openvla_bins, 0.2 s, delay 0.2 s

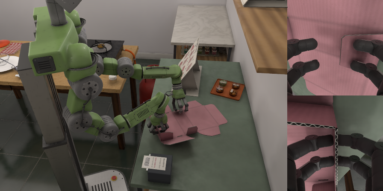R 80 205 1476, -3 70 71, -96 19 -22, 0, tips 18 -7 130, 18 6 131, -18 7 130, -18 -8 130. L 231 103 1588, 17 97 20, -25 -16 96, 48, tips 19 32 130, 18 -32 131, -18 -32 131, -18 32 131. Base. Camera 1098, -4 -79 -61

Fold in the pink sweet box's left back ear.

128 128 128 128 128 128 1 128 128 128 128 128 128 128 128 128 128 128 128 120 113 130 144 124 132 97 128 129 128 128 128 128 128 128 128 128 128 128 128 128 128
